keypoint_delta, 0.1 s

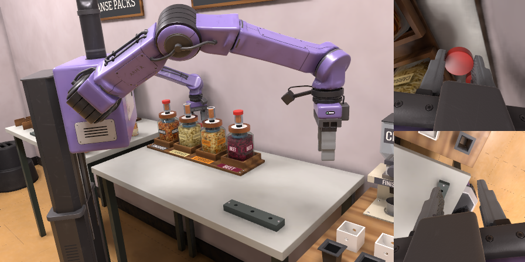R 281 330 791, 0 100 0, -19 0 -98, 51. L -37 508 1706, 0 100 0, 96 0 26, 40. Base. Camera 593, -3 30 95, 100 9 0

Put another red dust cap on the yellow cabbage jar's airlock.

R500500500 L500435499490501496505500502 B500500500
